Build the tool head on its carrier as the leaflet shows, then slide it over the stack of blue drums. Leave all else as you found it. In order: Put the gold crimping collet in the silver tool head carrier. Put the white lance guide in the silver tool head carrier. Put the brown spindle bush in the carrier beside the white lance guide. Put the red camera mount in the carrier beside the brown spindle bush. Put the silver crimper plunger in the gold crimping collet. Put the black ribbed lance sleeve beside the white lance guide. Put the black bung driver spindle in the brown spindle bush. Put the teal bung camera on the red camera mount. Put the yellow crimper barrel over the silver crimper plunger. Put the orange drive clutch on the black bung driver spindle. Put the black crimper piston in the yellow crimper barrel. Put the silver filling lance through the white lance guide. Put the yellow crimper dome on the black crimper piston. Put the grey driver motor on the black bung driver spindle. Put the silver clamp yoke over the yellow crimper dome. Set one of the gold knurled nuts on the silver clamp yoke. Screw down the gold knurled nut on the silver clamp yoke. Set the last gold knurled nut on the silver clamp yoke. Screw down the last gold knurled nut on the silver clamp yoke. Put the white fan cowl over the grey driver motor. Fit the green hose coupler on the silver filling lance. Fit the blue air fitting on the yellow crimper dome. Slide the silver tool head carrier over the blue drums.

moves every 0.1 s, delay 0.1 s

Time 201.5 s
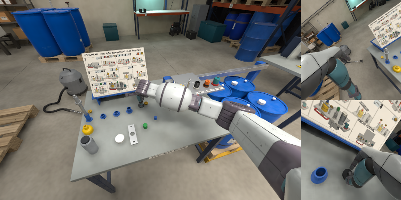C544 R483653402500600499490501599015t522533653i523583655m509555593e590596325 L337554316500600500525500403119t521514652i530370654m506370654e333554192 E486544

Rt499500500i500500501m499500500
Rt499502500i500498500
Rt500503500i500497500
Rt501505500i501494500
Rt500505500m501500500
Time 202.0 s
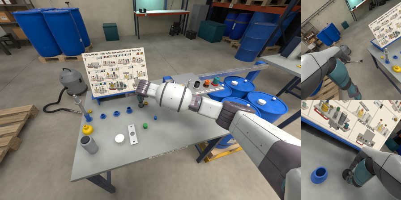C544 R483653402500600499490501599010t521537653i523579655m508554593e590596325 L337554316500600500525500403119t521514652i530370654m506370654e333554192 E486544

Rt500504500i501495500
Rt500504500i501494500
Rt500504500i500495500
Rt500499500i500499500
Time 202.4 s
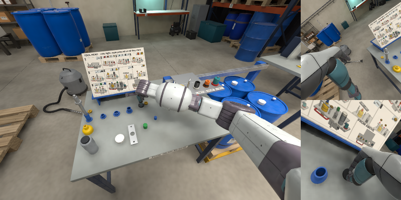C544 R483653402500600499490501599003t522541653i524574655m509554593e590596325 L337554316500600500525500403119t521514652i530370654m506370654e333554192 E486544

Rt501505498i501494497m500500499
Rt501512496i502488495m500499496
Rt502518494i503483494
Ri502484495m500500496
